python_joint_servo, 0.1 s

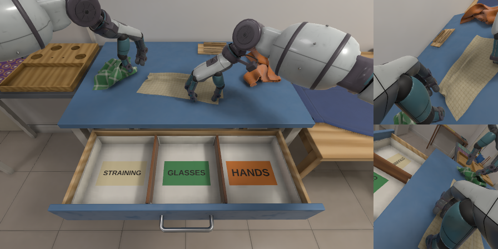R joints 105 41 -79 92 102 -62 -43, 755 -68 134, 0 0 -100, 6 100 0, 52, tips 21 22 153, 30 94 154, 6 94 154. L joints 121 51 -90 98 77 -55 21, 831 188 226, 0 0 -100, -87 50 0, 36, tips 21 -29 153, 30 -86 154, 6 -86 154. Torso joints 379. Base. Head 0 50. Camera 230 0 599, 64 0 -77, 0 -100 0
right.servo_j([1.836, 0.712, -1.371, 1.597, 1.785, -1.086, -0.752])
right.gripper.move(0.052)
right.move_thumb(0.021, 0.022, 0.153)
right.move_index(0.030, 0.094, 0.154)
right.move_middle(0.006, 0.094, 0.154)
left.servo_j([2.105, 0.890, -1.568, 1.703, 1.349, -0.952, 0.360])
left.gripper.move(0.036)
left.move_thumb(0.021, -0.029, 0.153)
left.move_index(0.030, -0.086, 0.154)
left.move_middle(0.006, -0.086, 0.154)
torso.move(0.379)
base.move(0.000, 0.000, 0.000)
head.move(-0.001, 0.874)

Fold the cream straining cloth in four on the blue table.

right.servo_j([1.831, 0.711, -1.374, 1.593, 1.780, -1.083, -0.755])
right.move_middle(0.006, 0.095, 0.154)
left.servo_j([2.104, 0.888, -1.568, 1.700, 1.351, -0.952, 0.358])
left.gripper.move(0.037)
left.move_middle(0.006, -0.087, 0.155)
head.move(-0.001, 0.873)
